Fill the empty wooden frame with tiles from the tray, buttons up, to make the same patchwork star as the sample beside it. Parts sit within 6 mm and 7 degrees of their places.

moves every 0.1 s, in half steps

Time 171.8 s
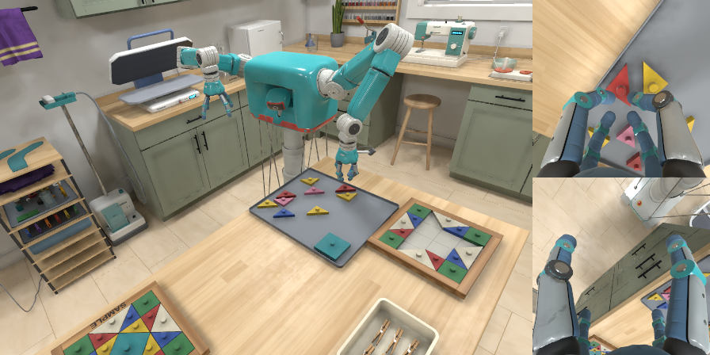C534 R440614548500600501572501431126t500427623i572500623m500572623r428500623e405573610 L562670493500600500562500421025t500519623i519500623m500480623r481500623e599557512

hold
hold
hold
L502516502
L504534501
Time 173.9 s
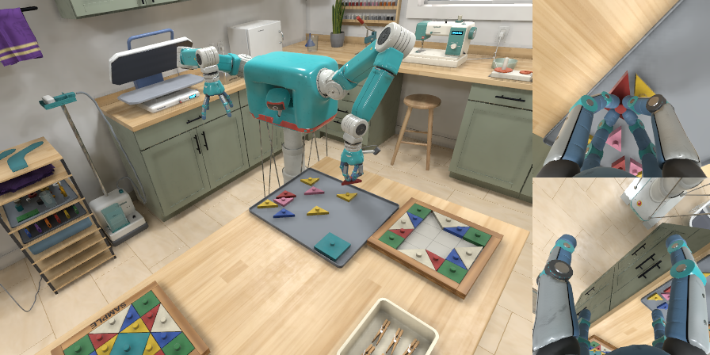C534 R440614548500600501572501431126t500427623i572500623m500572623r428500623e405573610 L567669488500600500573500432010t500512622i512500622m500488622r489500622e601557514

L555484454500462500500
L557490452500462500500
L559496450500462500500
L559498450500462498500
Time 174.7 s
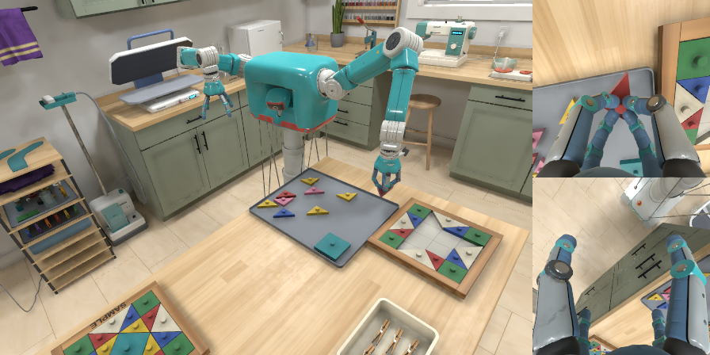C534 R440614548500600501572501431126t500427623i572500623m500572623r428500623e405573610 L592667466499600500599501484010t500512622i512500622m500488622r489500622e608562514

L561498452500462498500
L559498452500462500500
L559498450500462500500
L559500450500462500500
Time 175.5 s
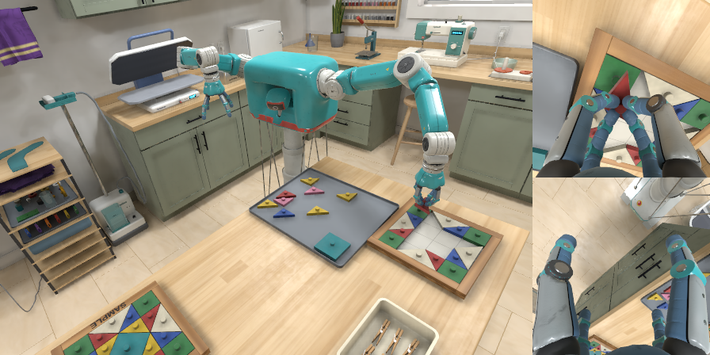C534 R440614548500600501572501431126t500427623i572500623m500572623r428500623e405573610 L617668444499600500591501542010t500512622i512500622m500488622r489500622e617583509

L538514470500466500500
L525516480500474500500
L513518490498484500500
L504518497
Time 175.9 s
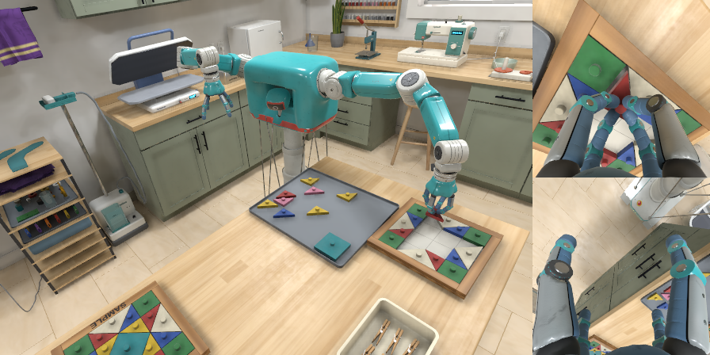C534 R440614548500600501572501431126t500427623i572500623m500572623r428500623e405573610 L623672439499600500580501560010t500512622i512500622m500488622r489500622e619594507

L500510500
hold
hold
L500498502
L500498502500502500500
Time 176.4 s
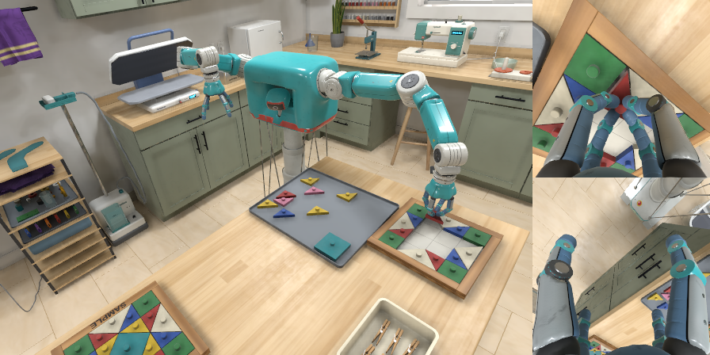C534 R440614548500600501572501431126t500427623i572500623m500572623r428500623e405573610 L623674439499600499580501560010t500512622i512500622m500488622r489500622e619595507

L500500500502504500500
L500502500502506502500m500508496
L500506500
L500508500
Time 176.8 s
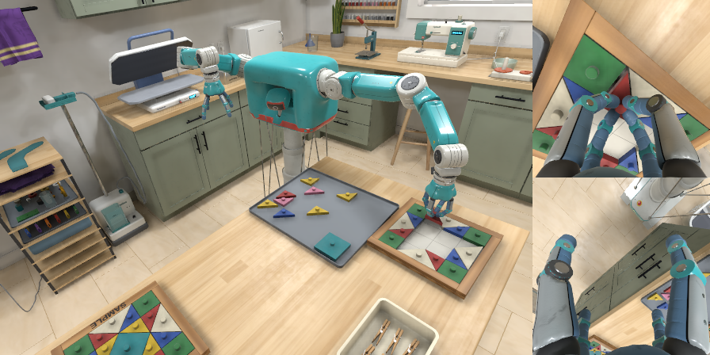C534 R440614548500600501572501431126t500427623i572500623m500572623r428500623e405573610 L622675438498600500582501557010t500512622i512500622m500488622r489500622e619597506

L502508502
L500506502
L500506502
L501508504
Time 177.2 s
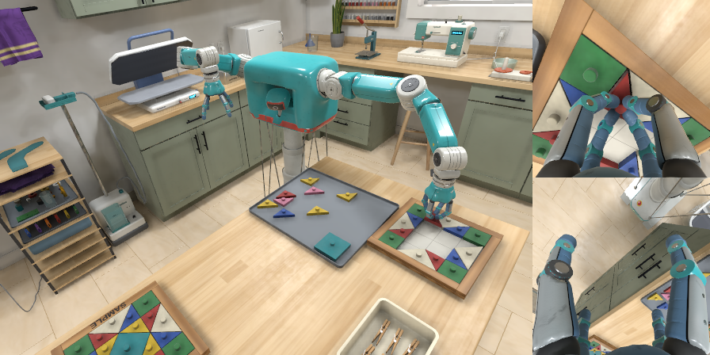C534 R440614548500600501572501431126t500427623i572500623m500572623r428500623e405573610 L622677439498600500582501557010t500512622i512500622m500488622r489500622e619599506

L503506504
L500506502
L500506500
L500506500
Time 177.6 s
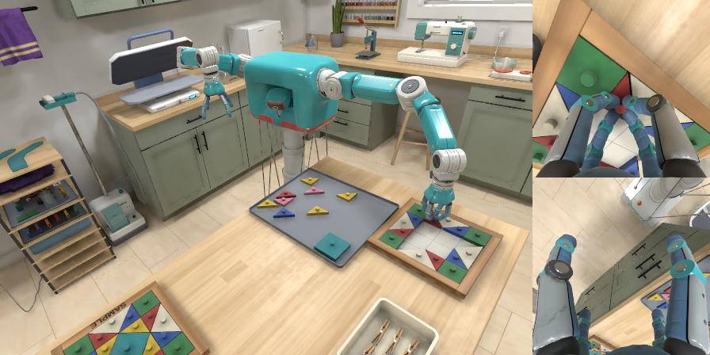C534 R440614548500600501572501431126t500427623i572500623m500572623r428500623e405573610 L622679439498600500582501557010t500512622i512500622m500488622r489500622e619600506

L500498502
Lt500495498i491500496m500509496r509500496
hold
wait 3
L502498500t500496498i492500496m500508496r508500496
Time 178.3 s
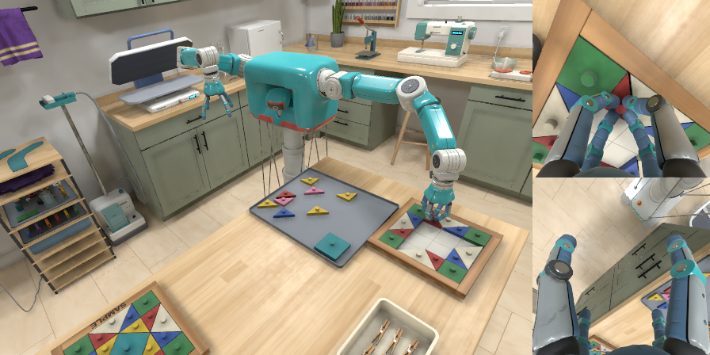C534 R440614548500600501572501431126t500427623i572500623m500572623r428500623e405573610 L622679439498600500582501557010t500511622i512500622m500488622r489500622e619600506

L502496500t500498499i496500498m500504498r504500498
L500492502t500501500i501500500m500499500r499500500
L500488502t500502500i502500500m500498500r498500500
L502478500t500503500i503500500m500497500r497500500
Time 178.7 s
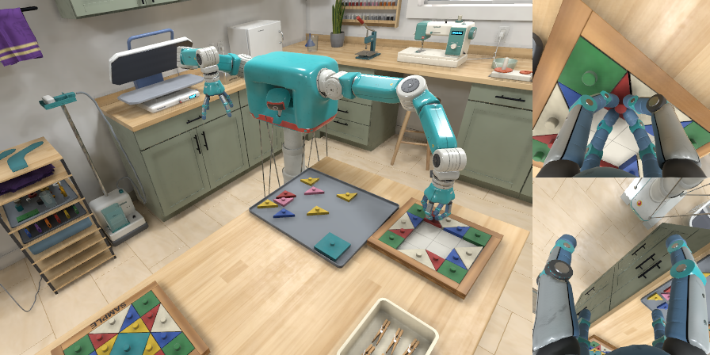C534 R440614548500600501572501431126t500427623i572500623m500572623r428500623e405573610 L622678439498600500582501557013t500513622i514500623m500486623r487500623e619599506

L498468502500502500500t500504500i504500500m500496500r496500500
L482460515500518500500t500505500i505500500m500495500r495500500
L463458532500538500500r495500500
L439464548500552500500t500503500
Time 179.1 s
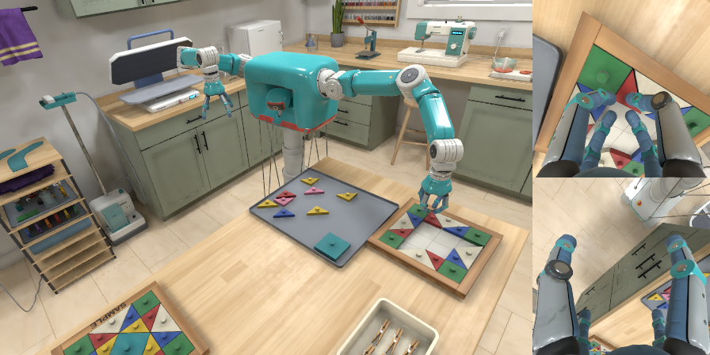C534 R440614548500600501572501431126t500427623i572500623m500572623r428500623e405573610 L618671442499600500589501545022t500518622i518500623m500482622r483500623e618588508

L421474562500560502500t500502501m500498501
L410486571500562502500
L405494576500564502500
L403496577500564502500
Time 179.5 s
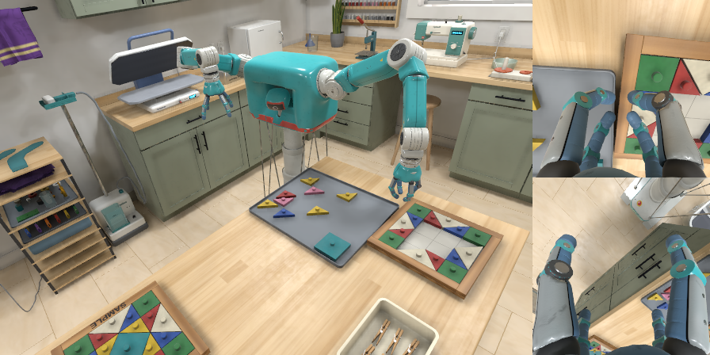C534 R440614548500600501572501431126t500427623i572500623m500572623r428500623e405573610 L599667457499600500600501499026t500520623i519500623m500480623r481500623e610567511

L403498575500564500500
L403498575500564500500e483474509
L403498575502564502500e487482504
L401496575500562502500e482486499
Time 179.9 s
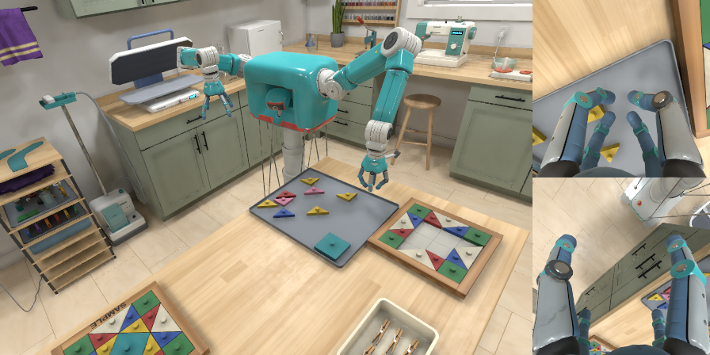C534 R440614548500600501572501431126t500427623i572500623m500572623r428500623e405573610 L578668473499600501588501452026t500520623i519500623m500480623r481500623e605560513

L403498577500562502500e478492491
L403498575500564502500
L404498572500564502500
L405498574500562500500e449502474
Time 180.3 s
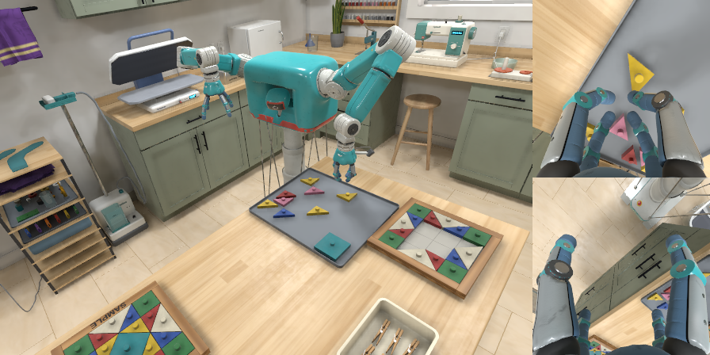C534 R440614548500600501572501431126t500427623i572500623m500572623r428500623e405573610 L556668490500600501554501416026t500520623i519500623m500480623r481500623e600560510

L405498574498562500500e437502472
L408500570498562502500e438510470
L417504562500562502500e436518468
L435508549500556502500e441520473
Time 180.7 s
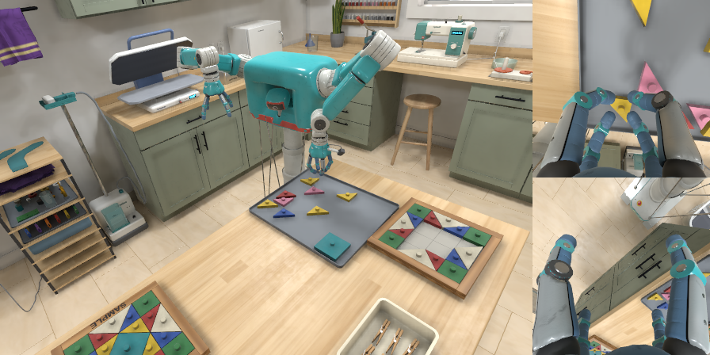C534 R440614548500600501572501431126t500427623i572500623m500572623r428500623e405573610 L536669505501600500509500400026t500520623i519500623m500480623r481500623e584561503

L455510536500544502500e450514482
L477506520500526502500e470504493
L493500507e489502498
Le502502500
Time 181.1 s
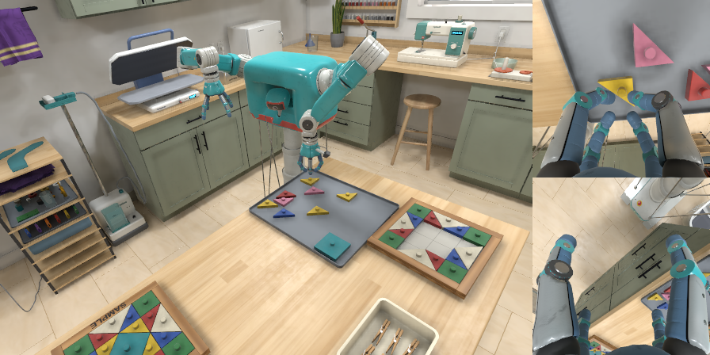C534 R440614548500600501572501431126t500427623i572500623m500572623r428500623e405573610 L530671510500600500487500401026t500520623i519500623m500480623r481500623e577563501

L502498500
hold
hold
hold
L502496498
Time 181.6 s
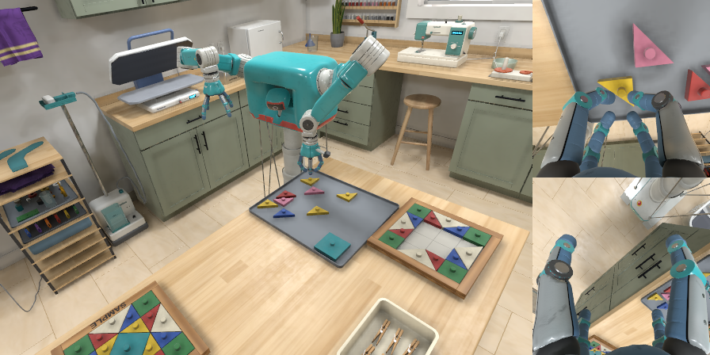C534 R440614548500600501572501431126t500427623i572500623m500572623r428500623e405573610 L530671510500600500488500401026t500520623i519500623m500480623r481500623e577563501

hold
hold
L500498502
hold
L500506502
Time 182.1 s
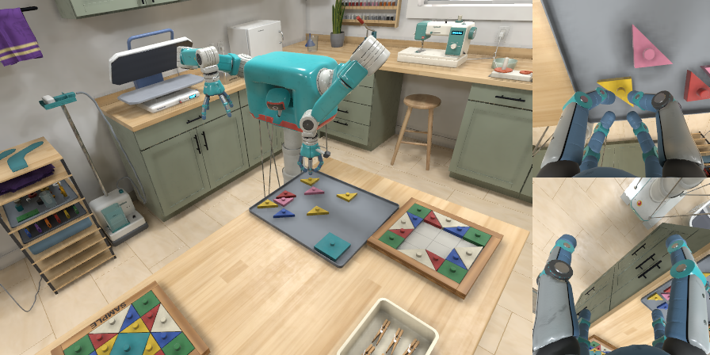C534 R440614548500600501572501431126t500427623i572500623m500572623r428500623e405573610 L530671510500600500488500401026t500520623i519500623m500480623r481500623e578563501

L499524504e478514489
L499536506e477528483
L499536504e481530483
L500528502t500494500i496500501m500505500r504500501e484522488
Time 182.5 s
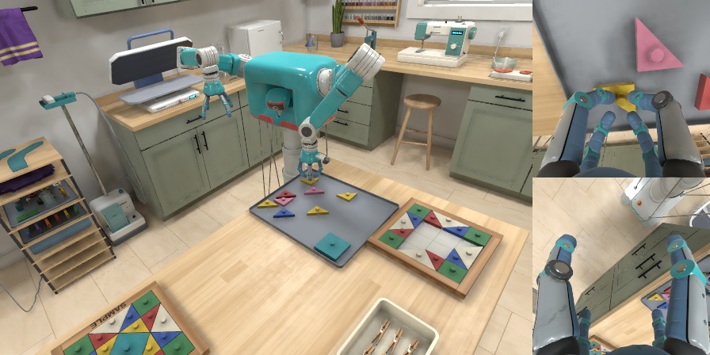C534 R440614548500600501572501431126t500427623i572500623m500572623r428500623e405573610 L530679510500600500488500401026t500520623i519500623m500480623r481500623e573567498

L502520502
L502512502t500494500i495500500m500506500r504500500
Lt500495500i494500500m500506500r506500500
L500500500t500498499i496500499m500503499r504500499
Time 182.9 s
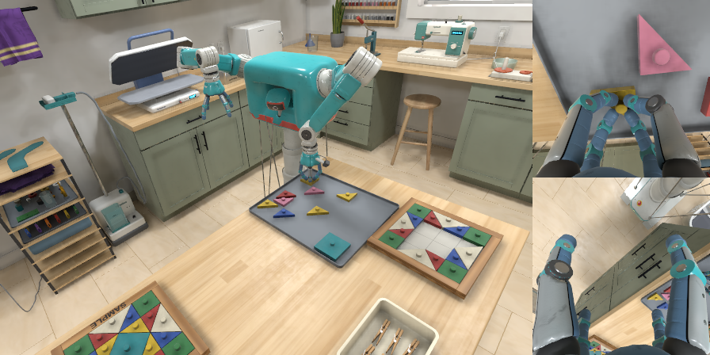C534 R440614548500600501572501431126t500427623i572500623m500572623r428500623e405573610 L530681510500600500488500401013t500512624i514500624m500486624r486500624e571569497

Lt500494497i491500496m500508496r509500496
L502492500t500491495i488500493m500513493r513500493
L502480500i487500493m500513493r513500493
L500466502i489500494
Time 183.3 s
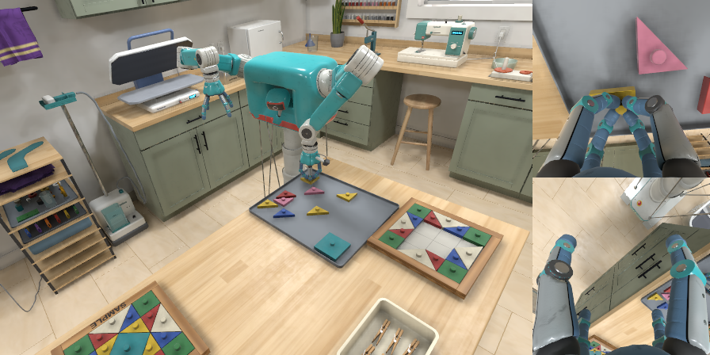C534 R440614548500600501572501431126t500427623i572500623m500572623r428500623e405573610 L530679510500600500488500401009t500511622i511500622m500488623r488500623e572569498

L500456502498500500500
L507454493
L517460477
L526460461
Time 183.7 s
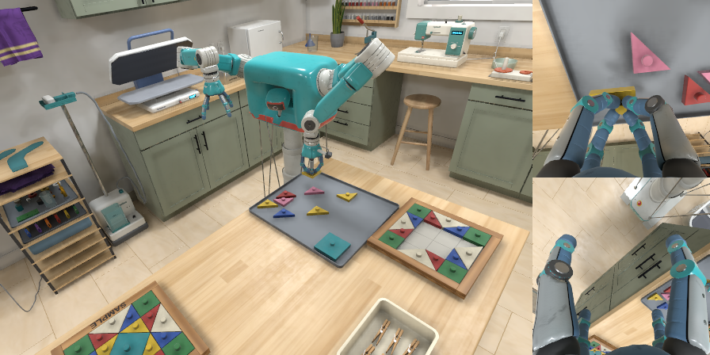C534 R440614548500600501572501431126t500427623i572500623m500572623r428500623e405573610 L532670507500600500488500401009t500511622i511500622m500488623r488500623e581565500

L533454452500502500500
L536452448
L538454447
L535464452
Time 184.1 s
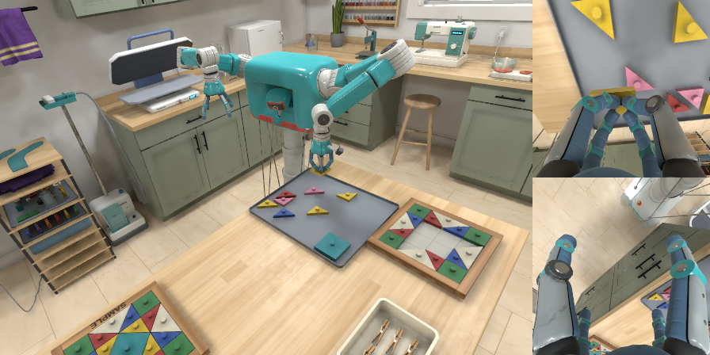C534 R440614548500600501572501431126t500427623i572500623m500572623r428500623e405573610 L540660495499600500487500401009t500511622i511500622m500488623r488500623e600568505

L528478461
L518488475
L509494490
hold
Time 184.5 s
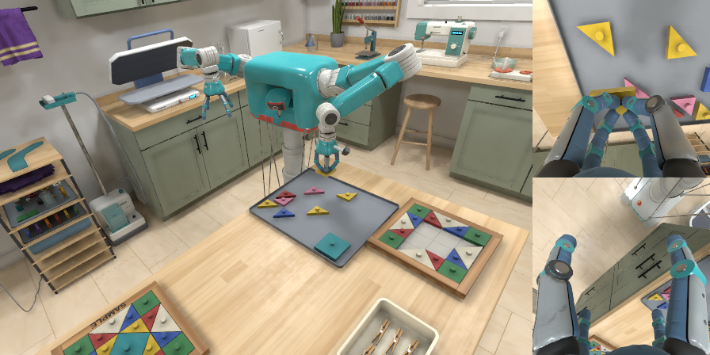C534 R440614548500600501572501431126t500427623i572500623m500572623r428500623e405573610 L543658491500600500487500401009t500511622i511500622m500488623r488500623e606572506

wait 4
L500498502
hold
hold
B501500500
L500498502500502500500 B509500500
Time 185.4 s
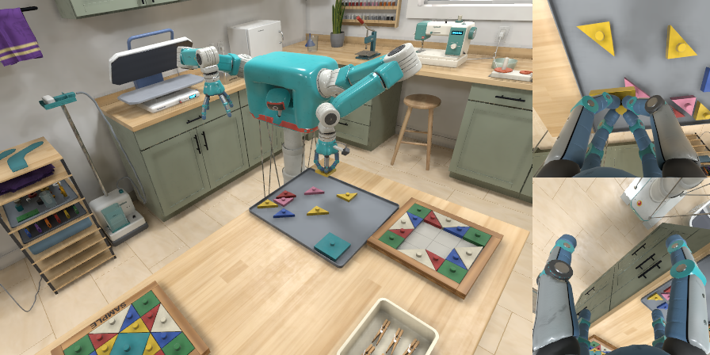C534 R440614548500600501572501431126t500427623i572500623m500572623r428500623e405573610 L543658491500600500487500401009t500511622i511500622m500488623r488500623e606572506

L500498500 B524500500
B538500499
B546500499
B547500499
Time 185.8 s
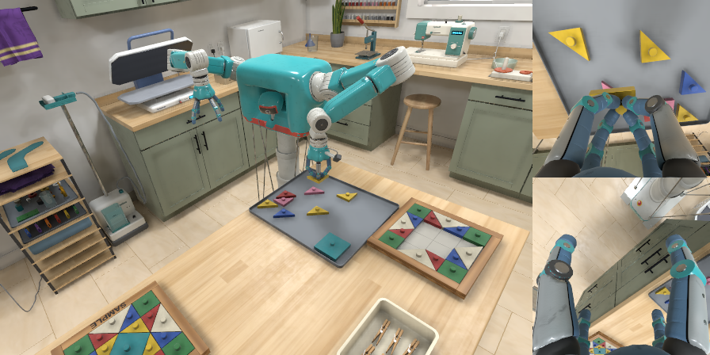C534 R429614537500600501572501431126t500427623i572500623m500572623r428500623e394573599 L532658479500600500486500401009t500511622i511500622m500488623r488500623e595572495

L503496504 B541500498
B529500498
B513500499
hold
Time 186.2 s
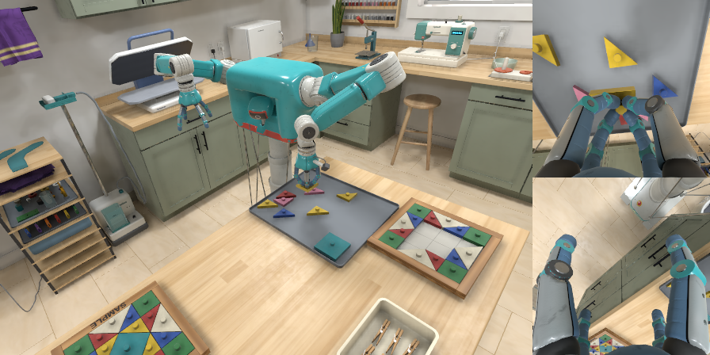C534 R420614528500600501572501431126t500427623i572500623m500572623r428500623e386573591 L523658470500600500486500401009t500511622i511500622m500488623r488500623e587572486

hold
L522498486
L541500465498500498500
L562500455
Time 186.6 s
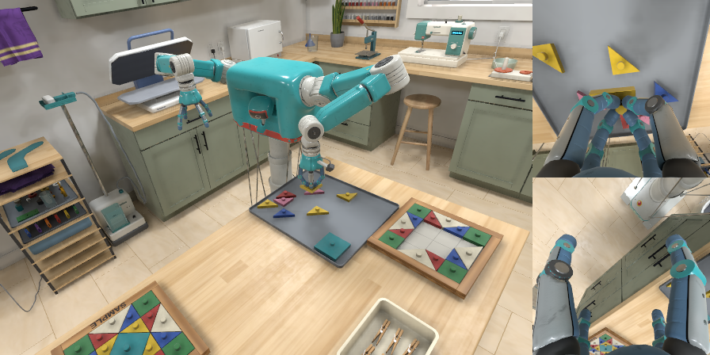C534 R420614528500600501572501431126t500427623i572500623m500572623r428500623e386573590 L528658467500600499486499401009t500511622i511500622m500488623r488500623e592576487

L575500451498500498500
L581502448495500497500
L582502442495500497500e547562529
L583504440497500496500e535544527
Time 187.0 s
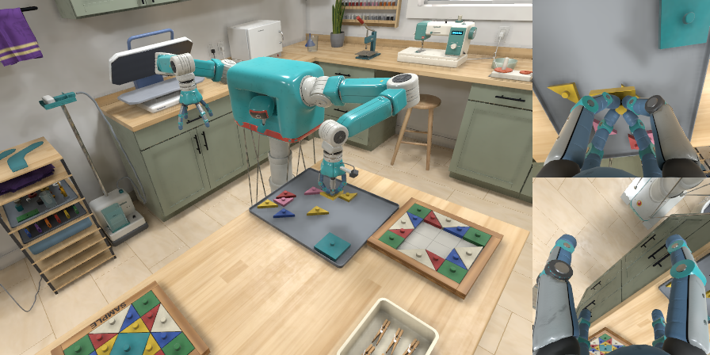C534 R420614528500600501572501431126t500427623i572500623m500572623r428500623e386573590 L545659455501600497486498401009t500511622i511500622m500488623r488500623e606592493

L586504441497500496500e526532524
L586504443495500497500e519524519
L584504442495500497500
L583506440495500497500
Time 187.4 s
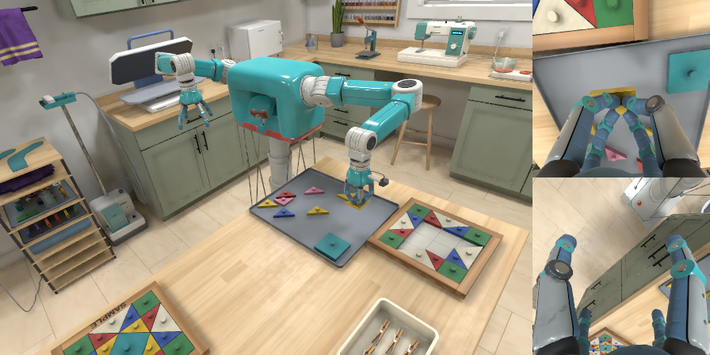C534 R421614528500600501572501431126t500427623i572500623m500572623r428500623e386573590 L564660442503600495486496401009t500511622i511500622m500488623r488500623e610598498

L584506442495500497500
L584504442495502497500
L584504442497502496500
L584504442497500496500
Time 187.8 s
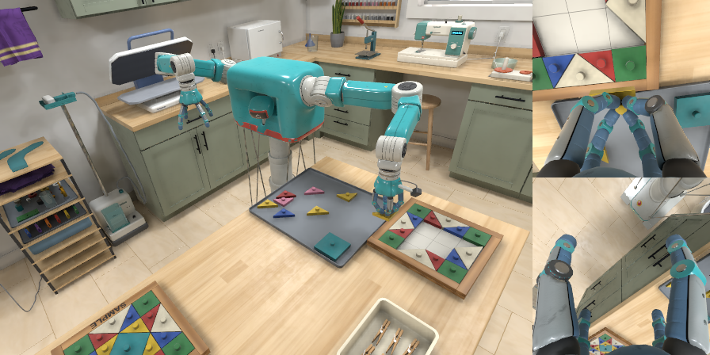C534 R421614528500600501572501431126t500427623i572500623m500572623r428500623e386573590 L582662428504600493485494401009t500511622i511500622m500488623r488500623e610600497

L584504442495500497500
L584504442495500497500
L584504442495500497500
L578508445495500497500
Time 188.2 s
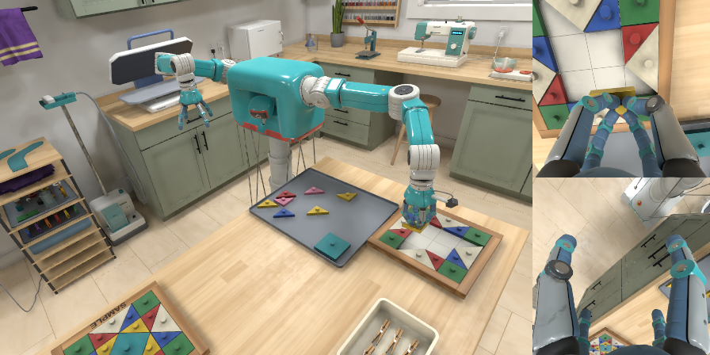C534 R421614528500600501572501431126t500427623i572500623m500572623r428500623e386573590 L600663415506599491485491401009t500511622i511500622m500488623r488500623e606601492

L569512450497500496500
L552516461497500496500
L536520474
L520522487
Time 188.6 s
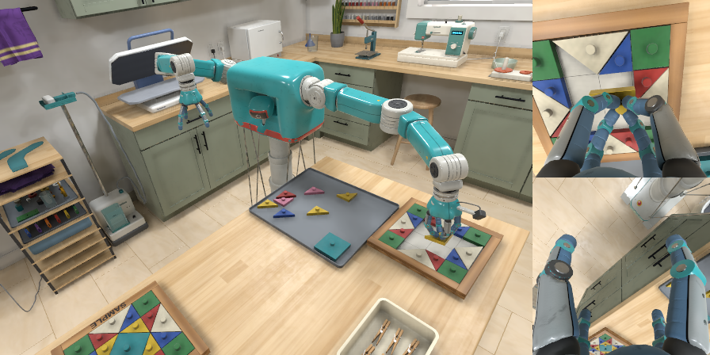C534 R420614528500600501572501431126t500427623i572500623m500572623r428500623e386573590 L613667406507599489485490402009t500511622i511500622m500488623r488500623e598609484

L506520497
L500510500498502498500i490500495r513500493
hold
hold
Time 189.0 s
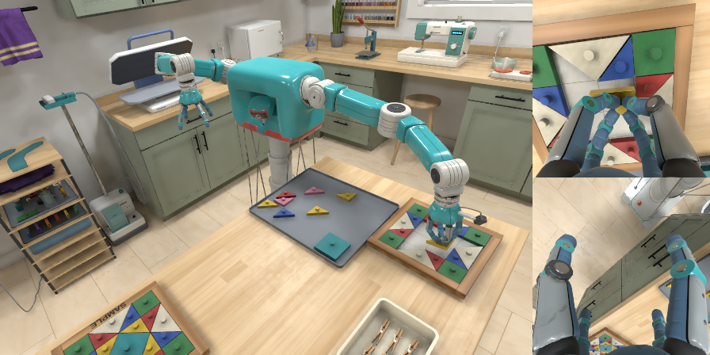C534 R421614528500600501572501431126t500427623i572500623m500572623r428500623e386573590 L613670406508599488484489402009t500511622i511500622m500488623r488500622e597611483

L500498502
hold
hold
hold
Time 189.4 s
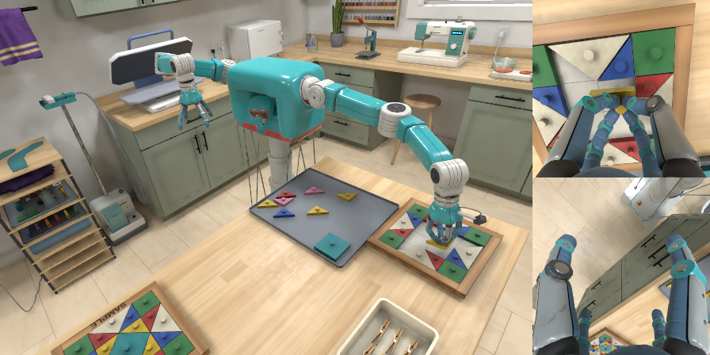C534 R420614528500600501572501431126t500427623i572500623m500572623r428500623e386573590 L613670406508599488484489402009t500511622i511500622m500488623r488500622e597611483

hold
hold
L504496501
hold
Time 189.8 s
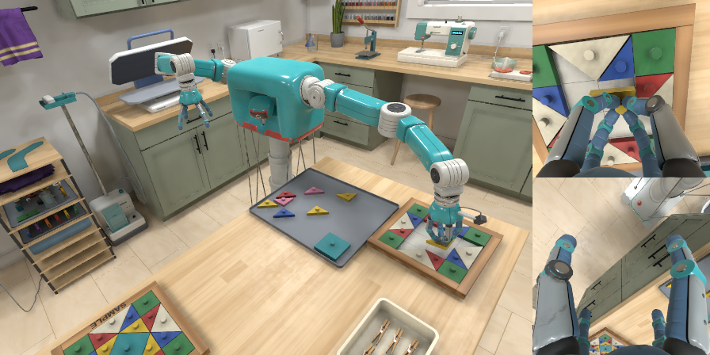C534 R420614528500600501572501431126t500427623i572500623m500572623r428500623e386573590 L613670406508599488484489402009t500511622i511500622m500488623r488500622e597611483

hold
hold
L498500500500498500500t500494497i493499497m500510495r510499495
L498506500t500495498i495499498m500508497r508499496
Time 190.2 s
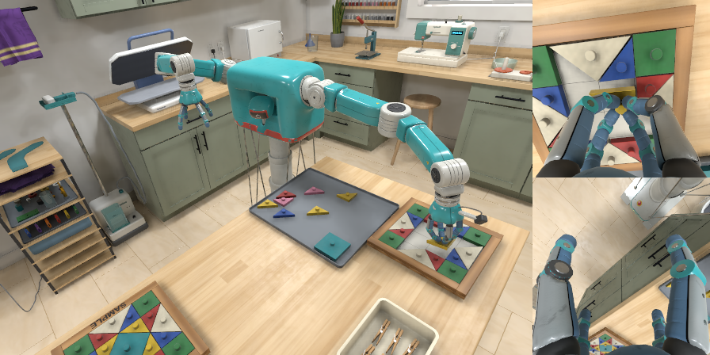C534 R421614528500600501572501431126t500427623i572500623m500572623r428500623e386573590 L613670406508599488485489402010t500511622i511500622m500488623r488500622e597611483

L498508498t500496498i496499498m500506497r507499496
L498508498500498500500t500497499i497499499m500505498r506499498
L498508498r505499498
L498508498t500498499i498499499m500504498r504499498
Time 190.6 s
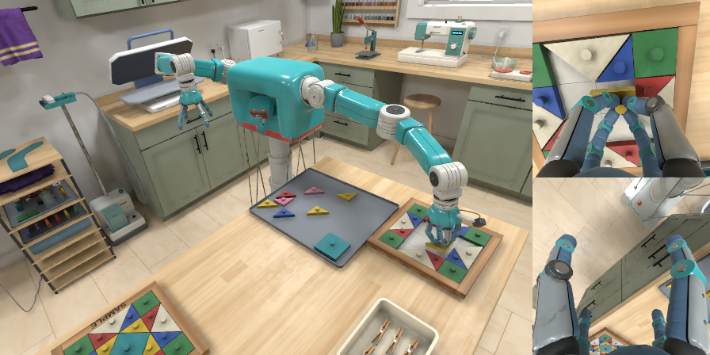C534 R420614528500600501572501431126t500427623i572500623m500572623r428500623e386573590 L613673405508599488486489402011t500511623i512500623m500487623r488500623e596613483

L500508500
L502508500
L502508502m500503498r504499498
L500508502
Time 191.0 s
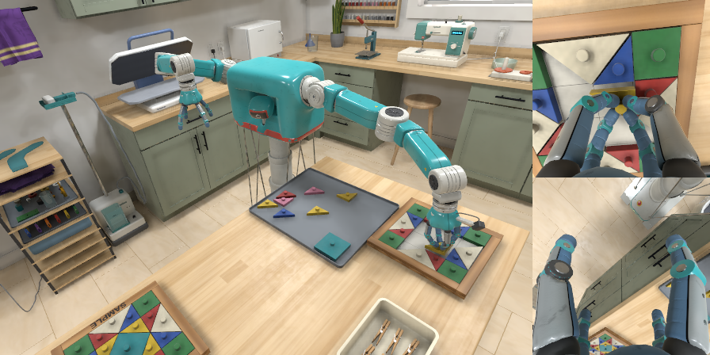C534 R420614528500600501572501431126t500427623i572500623m500572623r428500623e386573590 L613675405508599488486489402011t500512623i512500623m500487623r488500623e595614482

L500508500t500498499m500503499
L500506498r503499499
L500506498
L500506498
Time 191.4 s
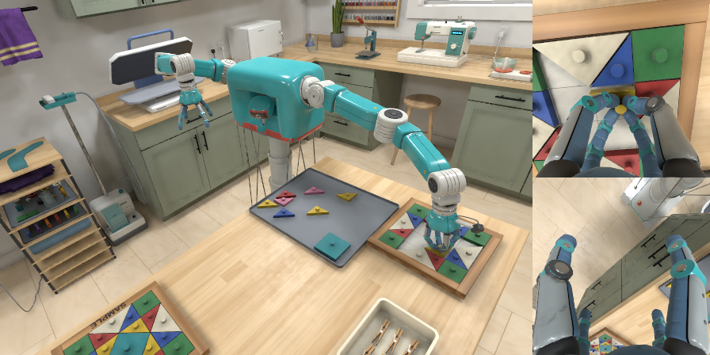C534 R420614528500600501572501431126t500427623i572500623m500572623r428500623e386573590 L613677404508599488486489402011t500512623i512500623m500487623r487500623e594616481

L502504500500500498500r504499498
L504504499r504499498
L504502497
L504502497
